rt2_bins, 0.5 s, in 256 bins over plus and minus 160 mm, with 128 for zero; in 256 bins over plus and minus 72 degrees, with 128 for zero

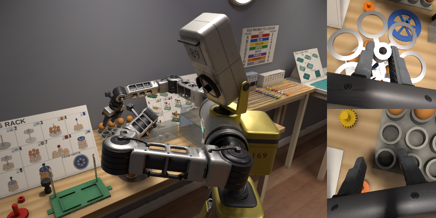R 569 -405 999, 41 -24 -88, -51 -86 0, 51. L 392 -160 1072, 41 -59 -69, -82 -57 1, 23. Base. Camera 198 770 1617, 6 -91 -41, -100 -7 0

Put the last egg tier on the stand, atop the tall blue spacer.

0 128 128 128 128 128 128 137 128 128 119 128 128 128 255 128 128 128
